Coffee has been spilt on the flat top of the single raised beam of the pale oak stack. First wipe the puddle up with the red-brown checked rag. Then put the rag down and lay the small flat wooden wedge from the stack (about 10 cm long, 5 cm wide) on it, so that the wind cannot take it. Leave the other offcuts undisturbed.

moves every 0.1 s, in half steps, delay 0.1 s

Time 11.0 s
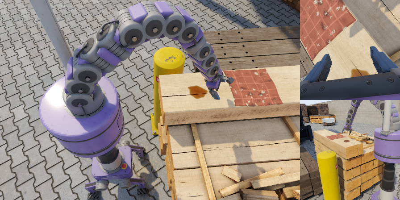C556 R591719414549587506468525408094e526615403

R548498530479478492500
R547496518478484489500
R547490509479486488500
R540490504481488489500
R537488498483492489500
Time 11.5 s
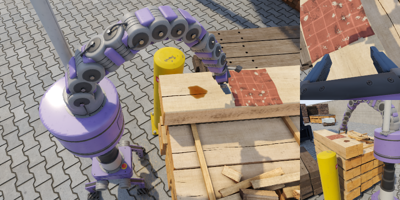C556 R603719420555584499484509402094e530620409

R528488493487496491500
R521490494490496493500
R514490498495496493500
hold
R499494497
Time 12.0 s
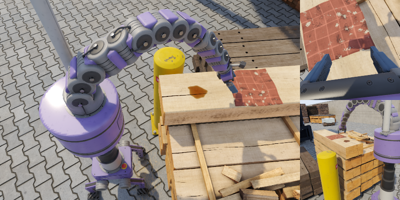C556 R609717419560580493488500401094e530624412

R499494497500500500500
R499496497
hold
R507502504500498500471
R527510513500494500500
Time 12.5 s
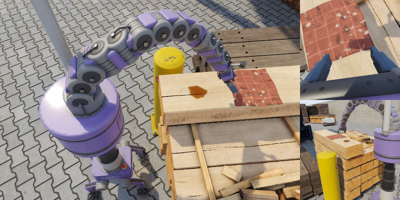C556 R610717420560580493489500401090e531624412

R547524518500490500500
R559538520499488497500
R560536518500492491500
R547534514498500486500
R531526509498504481500
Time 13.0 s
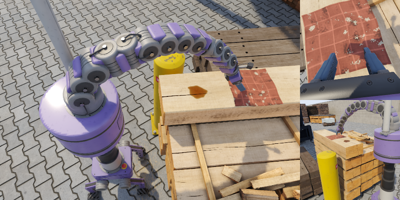C556 R624725424563578497495500400065e538637412

R519522503499508479500
R511518501499510479500e489552532
R509520500499510479500
R505518498500508482500
R504512495500508487500
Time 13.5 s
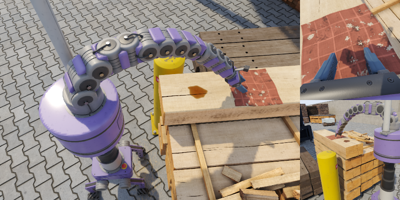C556 R629732426575566491488500401065e537650419

R502504496498506490500
hold
hold
hold
hold
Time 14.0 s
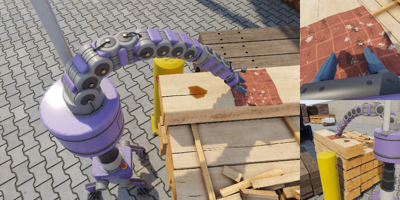C556 R630733426578561488485500401065e535657423

hold
R495496496
R495494493
R492492494
R493494496
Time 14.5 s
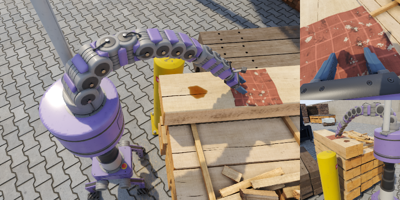C556 R630733425578561488485500401065e534656423

hold
hold
hold
R497496496502500501500
R497500496503500504500
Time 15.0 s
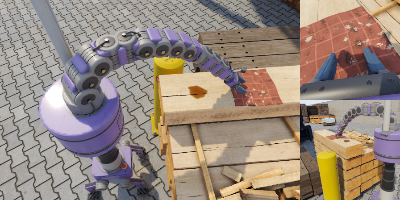C556 R630733425578562488485500401065e534656423

R497504496501500507500
R496506494501500507500
R496506494501500507500
R495504496501500507500
R495506497501500507500
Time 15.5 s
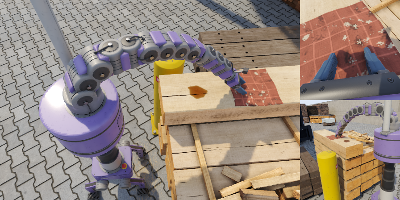C556 R630735425574566488484500401065e537655420

R495512497
R495498497500500500500
hold
hold
hold
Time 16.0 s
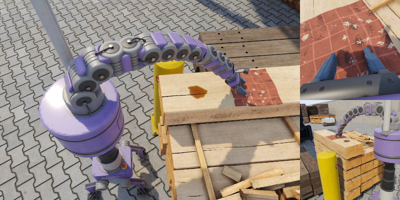C556 R630735425573567488484500401065e538655419

hold
hold
R495498497502500501490
R495498497501500503490
R495498497501500503490
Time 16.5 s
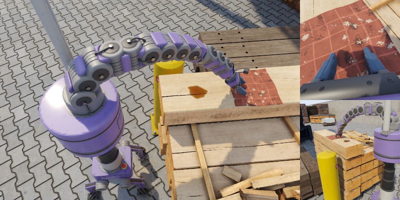C556 R630735425573568488484500401060e538655419

R495498497500500500490
R495498496500500500490
R496498498500500500490
R497498496500500500490
R495498496500500500490
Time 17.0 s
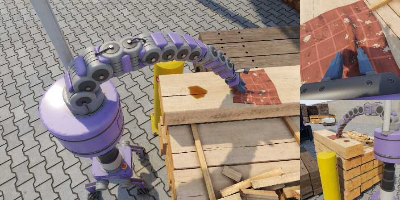C556 R630735425572568488484500401035e538654419

R495498496500500500490
R496498498501500498490
R496498498501500498490
R497498496502500501492
R497498496502500501493
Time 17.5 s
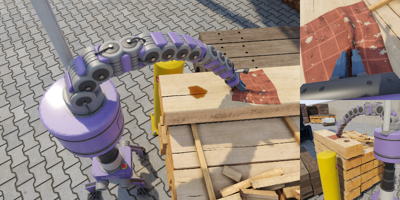C556 R630735425573568489484500401011e538654419

R497498496500500500500
R495498497500500500495
hold
hold
hold
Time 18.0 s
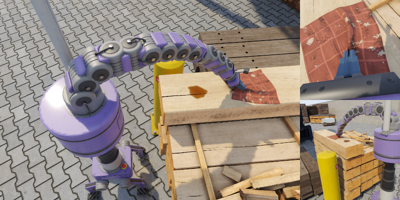C556 R630735425572568489484501401003e538654418

hold
hold
R491498496
R469498496499504502500
R444498497500506504500
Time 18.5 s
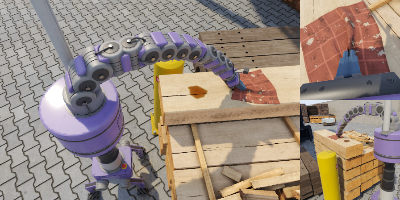C556 R627735425572568488483501401003e537653419

R419496498500508504500
R404496496501510507500
R397496496500510509500
R398494495500510509500
R396494494501510507500
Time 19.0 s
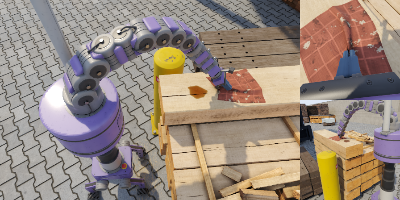C556 R604735426567572484477500403003e528640424

R400494491499510506500
R403496493500510504500
R407494495500508504500
R409496491
R411498490499504502500
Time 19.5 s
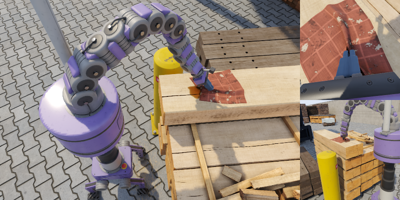C556 R581735425564575480471500404003e518633430

R410498487
R412496488500504500500
R412498488
R412496488
R415494487500502500500
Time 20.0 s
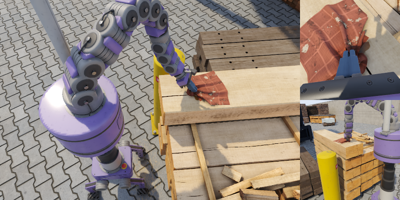C556 R555735423563575480469500405003e497631442

R419494483499504502500
R439494470
R464496456
R501498456
R537498465
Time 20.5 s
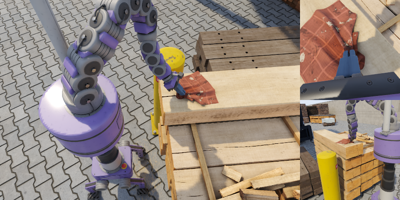C556 R543735415562575478468499405003e492631442

R562498482502500501500
R574498498501500503500
R577500506503500504500
R575500510503498504500
R576500508503498504500
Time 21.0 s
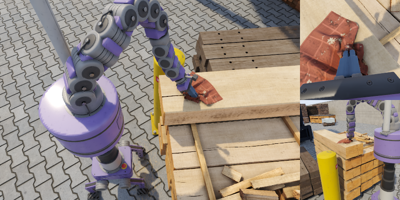C556 R561736414560577478467499406003e501631436

R577500506504498502500
R568502493504498502500
R553504479
R516504463502500501500
R483504456
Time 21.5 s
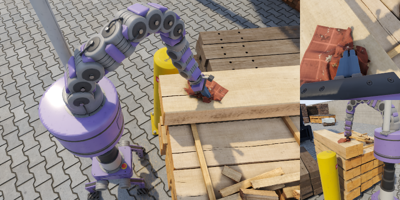C556 R578736412558579480468500405003e517631425

R450502465498502499500
R425498477496502498500
R414494485497502496500
R413492487497500496500
R413492487497502496500
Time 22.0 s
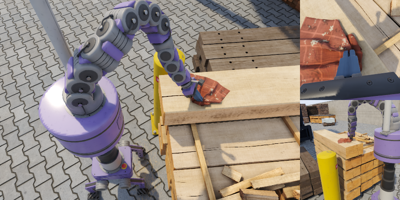C556 R561735407561577480469501405003e500633433

R415494487497502496500
R430492484497502496500
R453494482
R490496480
R529498487
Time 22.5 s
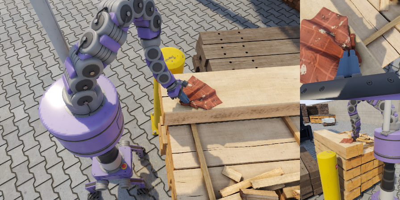C556 R547734403562575478467500406003e495632436

R558498495
R574498503501498503500
R580500506
R581500506503498504500
R581500513
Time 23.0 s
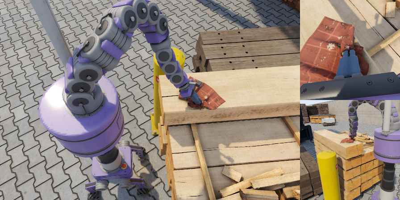C556 R566735403560577478468499405003e502634429

R581500517504498502500
R583502516503496499500
R588498516
R587500522499494493500
R588502525498492490500
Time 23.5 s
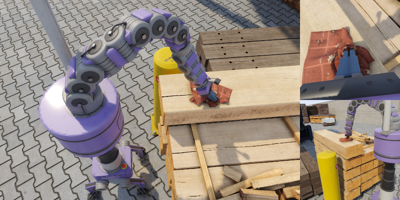C556 R587735408561577480470500405003e521632419

R592502531498492490500
R589502532498492490500
R589502532497492488500
R581500531497492488500
R558500522498494490500
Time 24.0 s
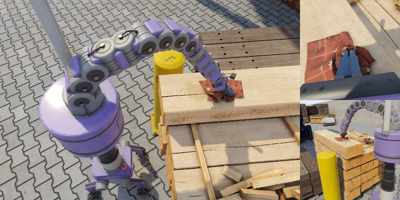C556 R611735416569571483476499403003e532641417

R536502509
R514500503
hold
hold
R497496496
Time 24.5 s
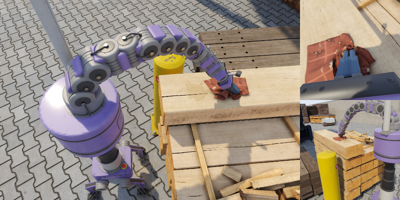C556 R619735419571568484478500402003e535647418

R497496496500500500500
hold
R495498496
hold
R495498497500500500522
